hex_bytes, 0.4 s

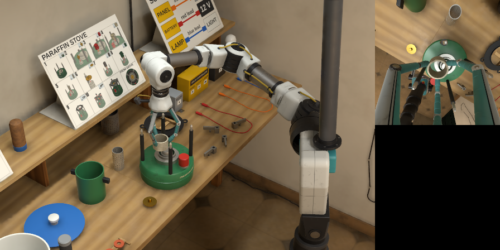R -75 1341 1725, -1 100 -1, 50 1 86, 52, tips 0 -31 199, 29 17 199, -28 16 199. Base. Camera 1534, 1 59 80, 100 -2 0

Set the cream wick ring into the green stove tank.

80A9359C2800800800C97800800800800800800800800800800800800
